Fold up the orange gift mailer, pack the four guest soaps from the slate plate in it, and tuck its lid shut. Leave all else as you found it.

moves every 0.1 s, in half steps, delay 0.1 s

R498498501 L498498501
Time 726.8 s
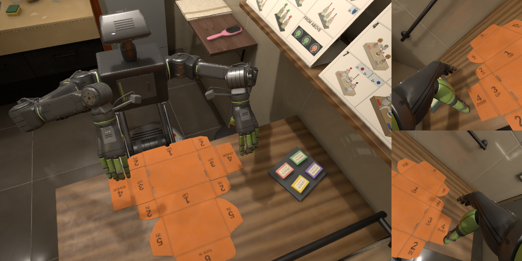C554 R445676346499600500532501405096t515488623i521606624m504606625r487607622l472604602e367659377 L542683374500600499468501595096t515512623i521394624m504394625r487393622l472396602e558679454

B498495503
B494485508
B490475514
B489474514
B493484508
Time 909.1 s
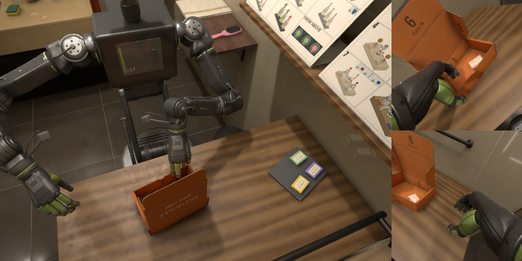C554 R408687320536593508554486417050t515514624i521579625m504579625r488580622l473581609e331656395 L489702358500600499489501599056t515489625i524417626m507418625r490460566l479461559e539687423

L601502547
L605502540
L602504534
L601504530503498501500
L599504525501496502500
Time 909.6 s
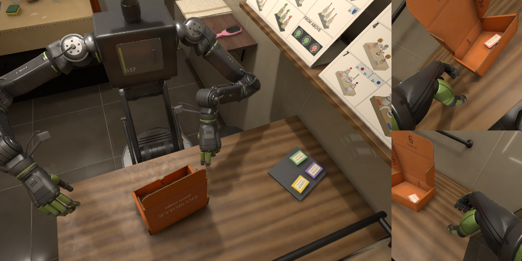C554 R408687320536593508554486417050t515514624i521579625m504579625r488580622l473581609e331656395 L516703369500600500489500599056t515489625i524417626m507418625r490460566l479461559e559684445

L598504519500494500500
L600504511500492500500
L601506504500490500500t500501500m500499500
L603506499500488500500
L604506495500484500500
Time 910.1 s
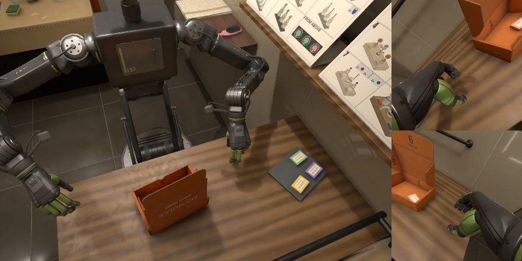C554 R408687320536593508554486417050t515514624i521579625m504579625r488580622l473581609e331656395 L543704373500600500482500598057t515489625i524417626m507417625r490460566l479461559e569676463

L606506490499480498500
L605508483499480498500e509482505
L607508476500478500500e503490492
L607506472500474500500
L605506466499472498500
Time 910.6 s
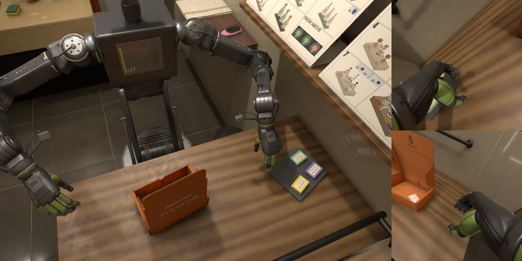C554 R408687320536593508554486417050t515514624i521579625m504579625r488580622l473581609e331656395 L572707368499600500464499593057t515489625i524417626m507417625r490460566l479461559e572671466

L605508462499472498500t500501500i500499500m500499500
L603508456499470498500
L602508452499468498500
L599506447499468498500
L591506448499470498500
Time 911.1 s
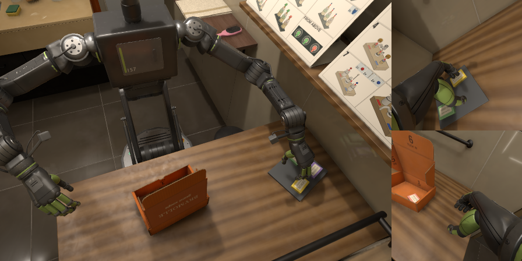C554 R408687320536593508554486417050t515514624i521579625m504579625r488580622l473581609e331656395 L601709357499600500440499580059t515490625i524416626m507416625r490460566l479461559e569672452

L553504466498480496500
L516500487
L500496500
hold
hold
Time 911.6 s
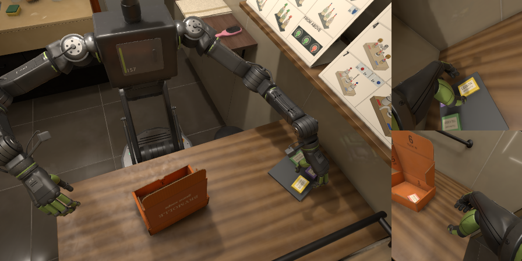C554 R408687320536593508554486417050t515514624i521579625m504579625r488580622l473581609e330656395 L610710351500600500431500572059t515490625i524416626m507416625r490460566l479461559e565670439

hold
hold
hold
hold
L496498502
hold
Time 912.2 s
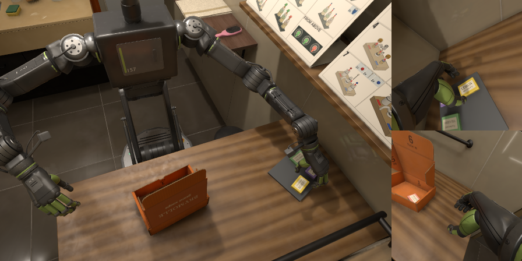C554 R408687320536593508554486417050t515514624i521579625m504579625r488580622l473581609e331656395 L610710351500600500431501572059t515490625i524416626m507416625r490460566l479461559e565670439

hold
hold
L496524502500496500500
L496550500
L496554500501496502500
L498540501500498500500
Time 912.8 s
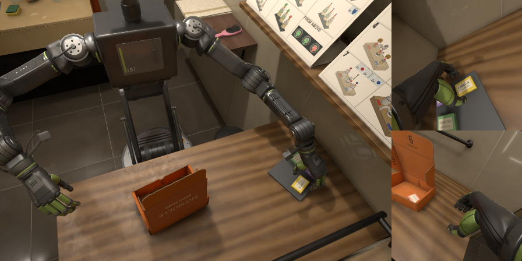C554 R408687320536593508554486417050t515514624i521579625m504579625r488580622l473581609e331656395 L609716351500600500430500571059t515490625i524416626m507416625r490460566l479461559e563672439

L499530503
L500522504
L501508502
Li500499500
Lt500501500
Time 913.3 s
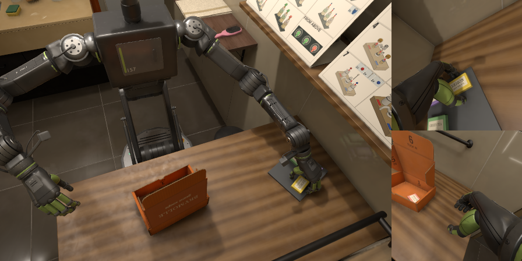C554 R408687320536593508554486417050t515514624i521579625m504579625r488580622l473581609e331656395 L609723351500600500429501570059t515490625i524416625m507416625r490460566l479461559e562674438

Lt500494500i500506500m500505501
L499504503t500488500i500512500m500512501
Li500512500
Lt500490500i500505500m500511500
Lt500501500
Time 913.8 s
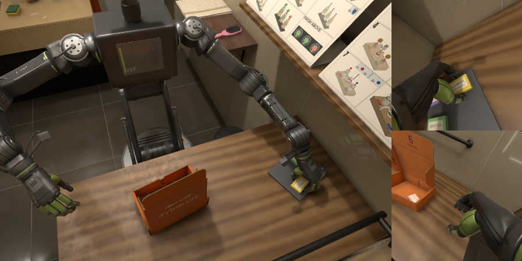C554 R408687320536593508554486417050t515514624i521579625m504579625r488580622l473581609e331656395 L609723350501600499429501570042t515482625i524426626m507425626r490460566l479461559e562674438

Lt501497499i500503499m500502499
Lt501492498i499506499m499504498r500500498l500500498
Lt501486498i499507499m499506498r500500497
Lt501486498l500500497
L500498504t501486498i499507499r500500497
L500488504i500508499m500506499r500500497l501499498
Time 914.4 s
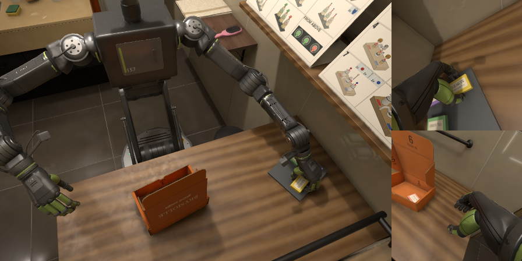C554 R408687320536593508554486417050t515514624i521579625m504579625r488580622l473581609e331656395 L609723350500600500429501570040t515482624i523427625m506427625r490460563l479461557e562674438

L502470504r500500497l501499498
L494450502
L469434508r500500497l500500498
L439432514e519492531
L420450522500504500500i499508498r500499498l500500498
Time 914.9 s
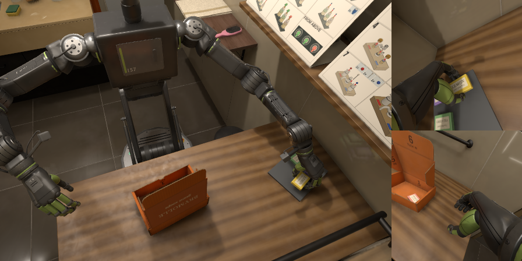C554 R408687320536593508554486417050t515514624i521579625m504579625r488580622l473581609e331656395 L607714351500600500429500570039t515482624i524428626m506427625r491460559l479460554e564673441

L410472528501510502500
L403486533501516502500
L398488535501520502500r499499499l500499499
L394490536501524502500
L392490537501528502500
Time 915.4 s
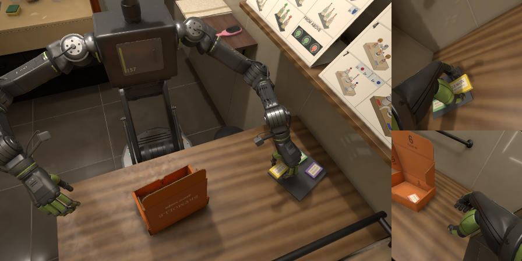C554 R408687320536593508554486417050t515514624i521579625m504579625r488580622l473581609e331656395 L583706358501600499437501577039t515482624i524428625m506427625r490459557l479459552e567674452

L390490538501532502500r500499499
L390492538503534501500
L389494534501534502500
L387494531501534502500e499504503
L388494526501532502500
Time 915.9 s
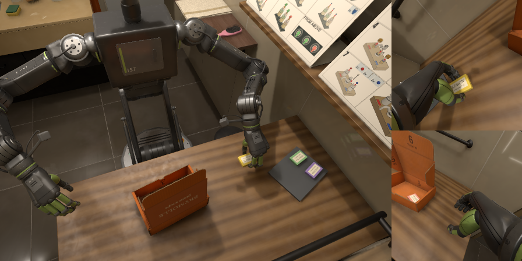C554 R408687320536593508554486417050t515514624i521579625m504579625r488580622l473581609e331656395 L553704366500600500461501592039t515482624i524428625m506427625r490458556l478459551e568676459

L389492519500528500500
L392494511500522500500
L396494503501518502500
L399494491501512502500
L402492481500506500500
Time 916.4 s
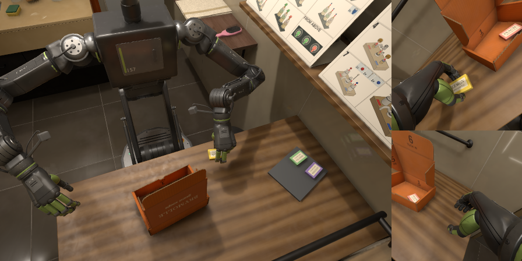C554 R408687320536593508554486417050t515514624i521579625m504579625r488580622l473581609e331656395 L521703370500600500485500599039t515482624i524428625m506427625r490458556l478459551e561683448

L401494475
L401494469
L401494463
L405494457e427500422
L414498447
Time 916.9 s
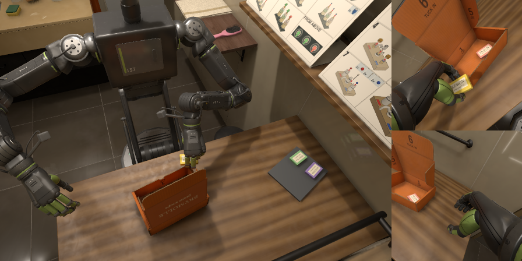C554 R408687320536593508554486417050t515514624i521579625m504579625r488580622l473581609e331656395 L496702362500600500486500599039t515482624i524428625m506427625r490458556l478459551e547687430

L422498436
L431500426
L438500417
L447504407
L456504408
